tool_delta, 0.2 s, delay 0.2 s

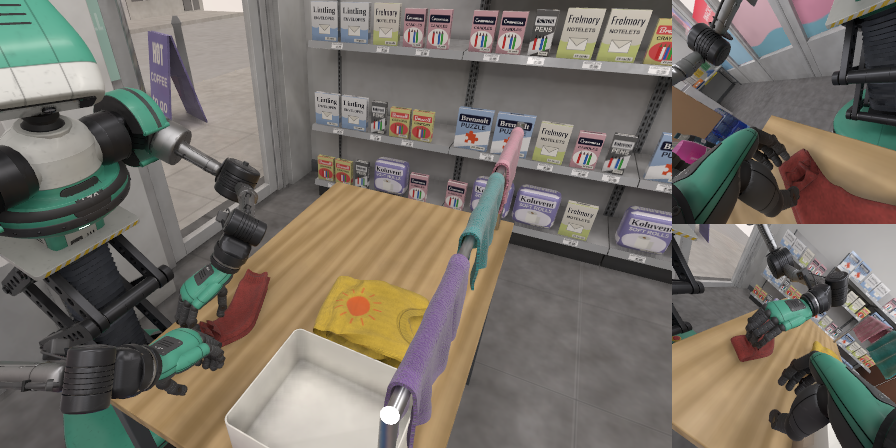R -250 569 420, 7 98 16, 38 -18 91, 35, tips 15 22 124, 21 72 125, 4 72 125, -13 72 121, -27 75 110. L -275 604 583, -1 100 1, 88 0 48, 38, tips 15 -20 124, 21 -73 125, 4 -73 125, -13 -73 122, -28 -76 109. Base. Camera 666, -1 55 84, 100 2 0

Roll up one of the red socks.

R500500500500500500499t500500500i500500500m500499500r500499500l500500500 L500483501492500499501t500500500i500500500m500500500r500500500l500500500 B500500500
